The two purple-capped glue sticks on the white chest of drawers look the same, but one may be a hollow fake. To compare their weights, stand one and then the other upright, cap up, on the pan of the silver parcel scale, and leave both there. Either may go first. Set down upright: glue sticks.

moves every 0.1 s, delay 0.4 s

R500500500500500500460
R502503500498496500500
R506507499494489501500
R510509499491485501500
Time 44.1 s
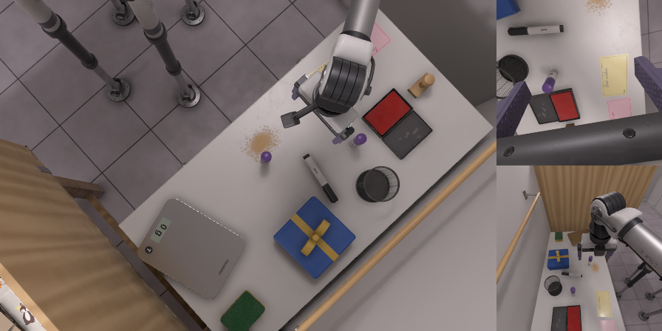C585 R538769295494600494434501576110e560729386

R510509499491484501500
R510510499491484501500
R510510499491484501500
R510510500491484501500
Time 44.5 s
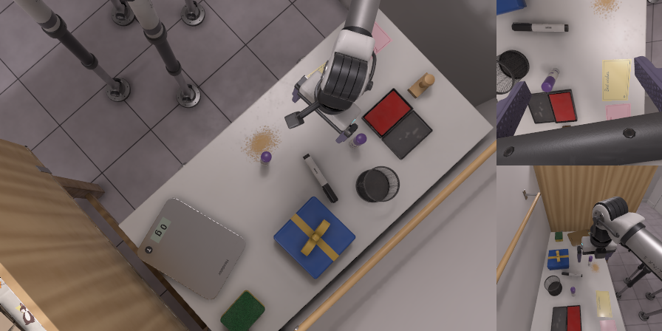C585 R541772295495599483423507563092e562730391

R510510500491484500500
R511510500491484500500
R511509499491484501500
R511509499491484501500
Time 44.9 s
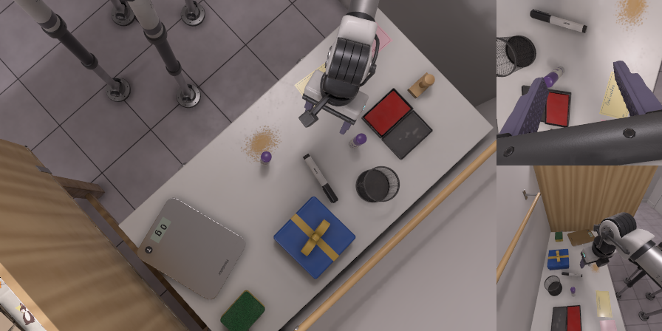C585 R545776295498596471411512544070e564733399

R511509500491485501500
R511509500491484501500
R511509500491484501500
R511509500491484500500
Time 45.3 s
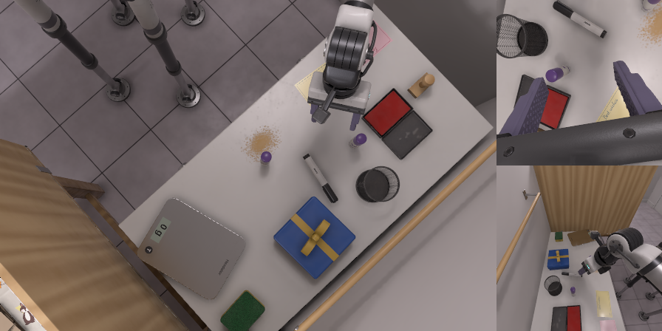C585 R550780294506591459403515519070e565736406

R511509500491484500500
R511509501491484501500
R511509501491484501500
R512509501491484501500
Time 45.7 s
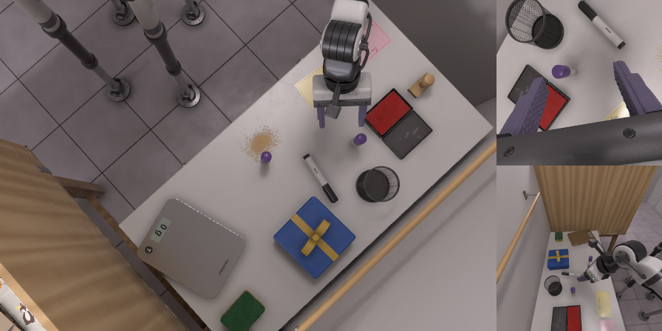C585 R554784294516585450401515493070e565739412

R512509501491484501500
R511509501492484501500
R512509501492484500500
R512509501491484500500
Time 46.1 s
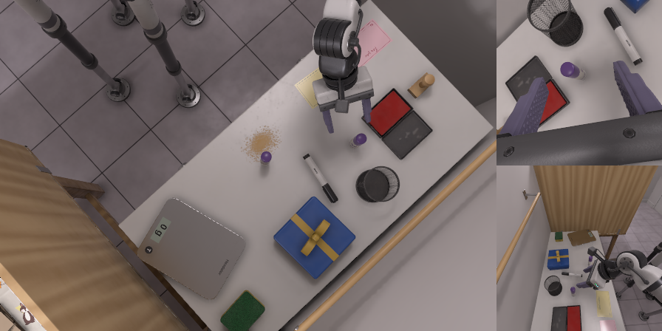C585 R559787294528578444406511468070e565743415

R511509502491484501500
R508506501493488501500
hold
R501501500
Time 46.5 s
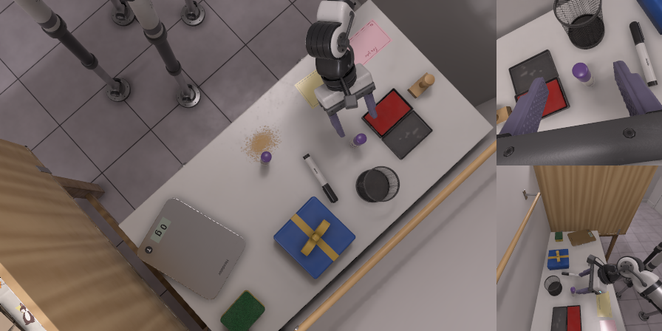C585 R564792295541571443416504445070e566749416

hold
hold
hold
R501510498
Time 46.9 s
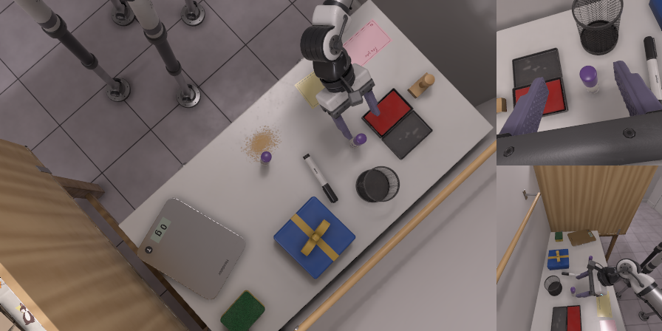C585 R567793295546568443423500437070e566753415

R502520494500500499485
R503528491
R504533490
R506535489
R507534488
R508530488
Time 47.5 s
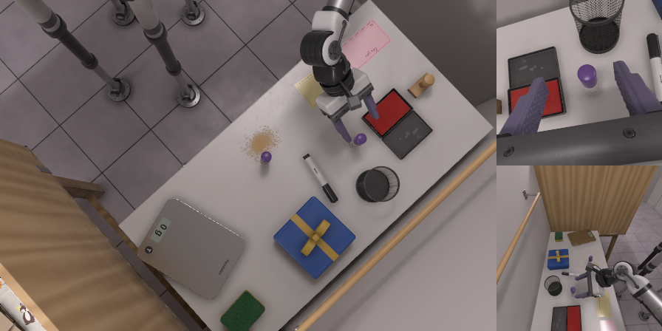C585 R568801293547568443423500437070e566758413

R508526489e499511490
R507520492e499507492
R504513494e499507494
R502507497
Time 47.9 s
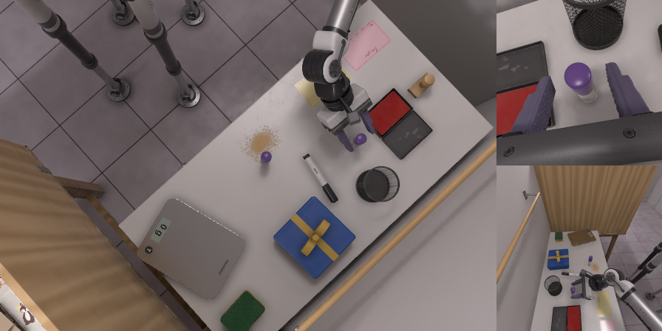C585 R570815288547568443423500437055e566767408

hold
hold
hold
R500499500501500500465
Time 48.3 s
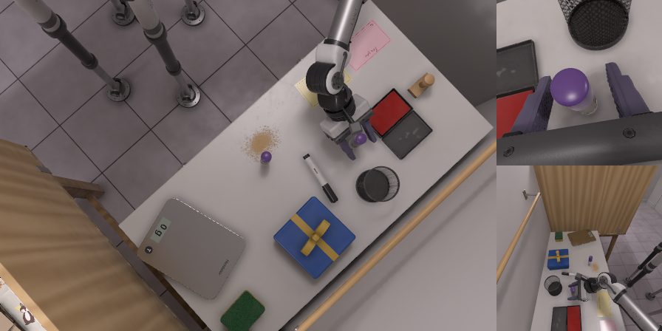C585 R572822285547568443423500437055e566770406

hold
hold
hold
hold
hold
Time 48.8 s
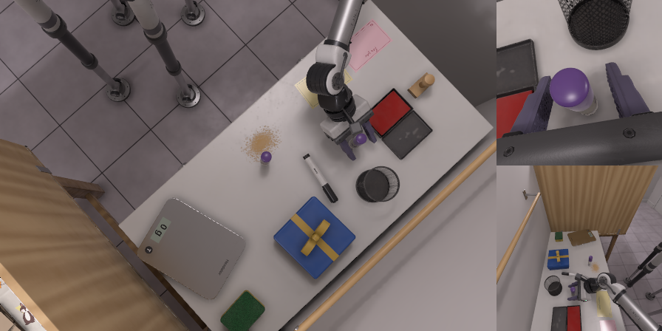C585 R572822285547568444423501437055e566769406

hold
hold
R500490500500500500495
R499479499
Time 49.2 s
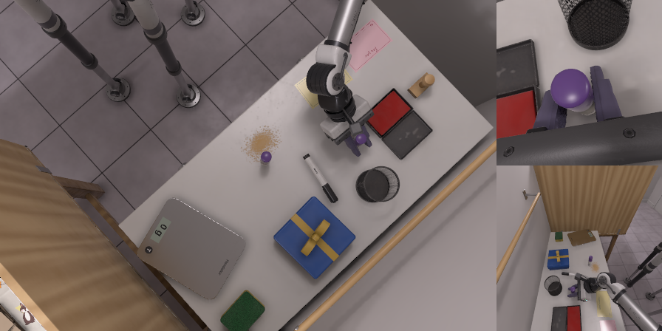C585 R572822285547568444423501437024e566769406

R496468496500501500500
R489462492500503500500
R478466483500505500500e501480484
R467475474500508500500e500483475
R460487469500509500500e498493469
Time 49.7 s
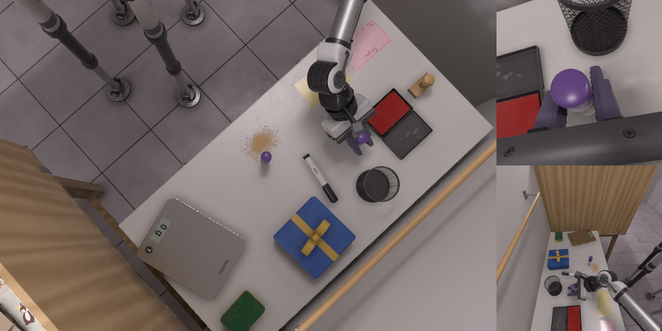C585 R572813284546568443422501437024e566765405

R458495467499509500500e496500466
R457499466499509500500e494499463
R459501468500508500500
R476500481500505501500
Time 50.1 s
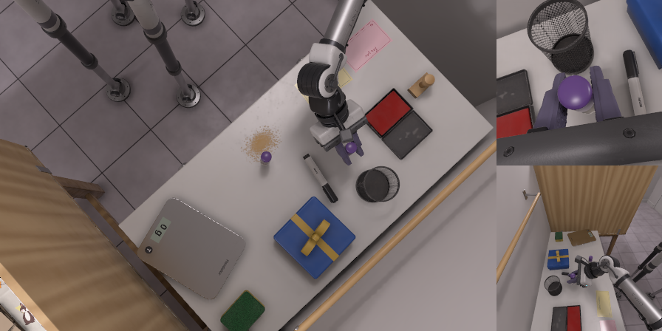C585 R559802275540568439416501446019e566758396

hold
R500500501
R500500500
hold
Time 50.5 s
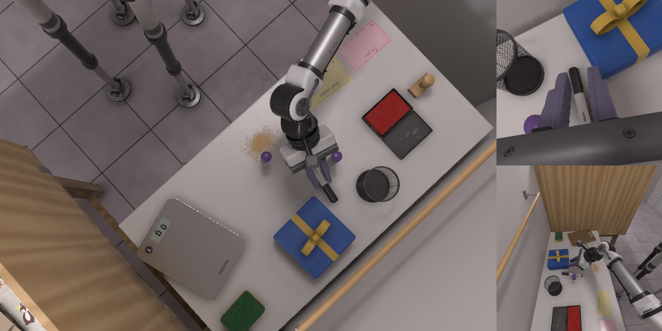C585 R543802262533568435411500455019e564758382

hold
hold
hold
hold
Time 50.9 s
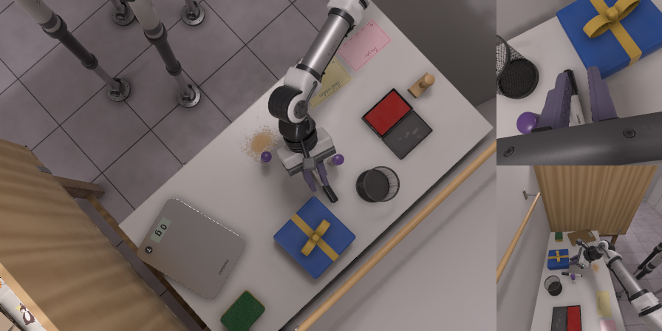C585 R543802262533568435411500455019e564759382

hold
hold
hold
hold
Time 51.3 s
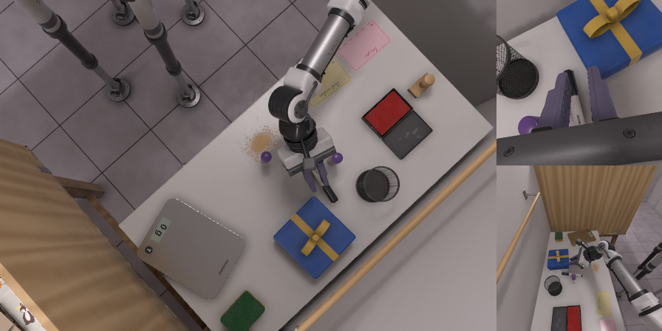C585 R543802262533568435411500455019e564759382

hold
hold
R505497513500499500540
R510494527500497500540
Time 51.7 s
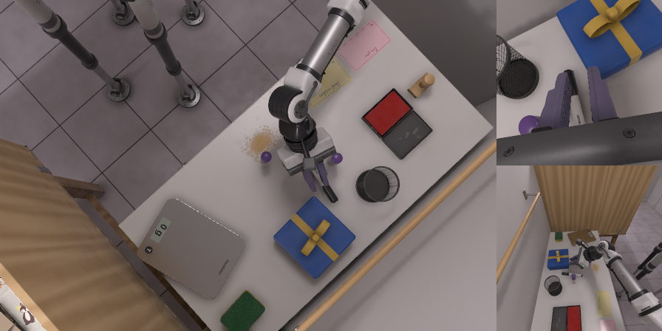C585 R543802262533568435411500455019e564759382

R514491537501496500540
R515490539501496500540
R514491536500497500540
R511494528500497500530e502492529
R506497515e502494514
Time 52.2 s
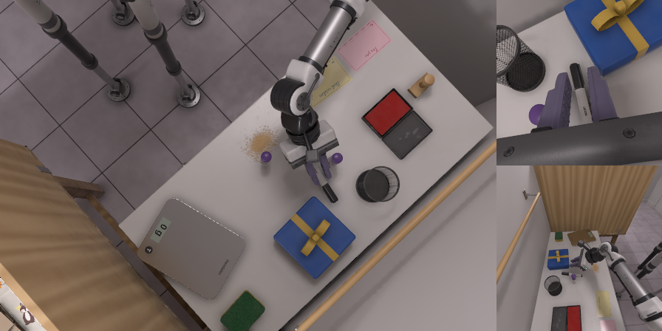C585 R546800270534568436412500453019e566757392

hold
hold
hold
hold
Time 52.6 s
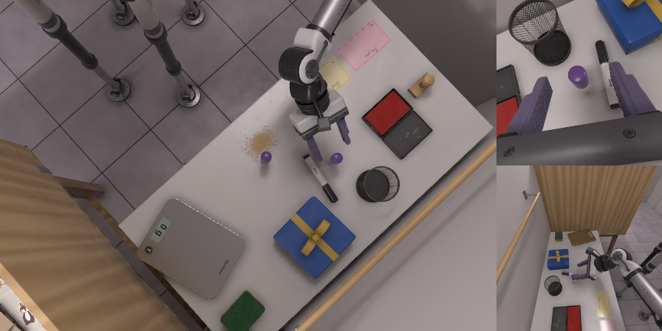C585 R551797284538568437414500449070e567755403

R500500500
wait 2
R503510496500500500485
R505521491
R507530487500500501500
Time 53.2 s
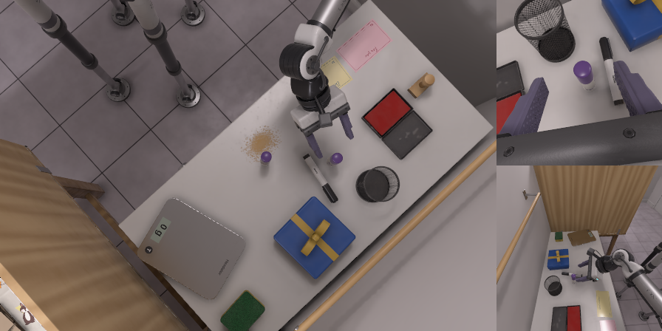C585 R552797284538569438414500448070e567755403

R508533486
R508532485
R509528486e498512488
R507522489e498509490
R505515492
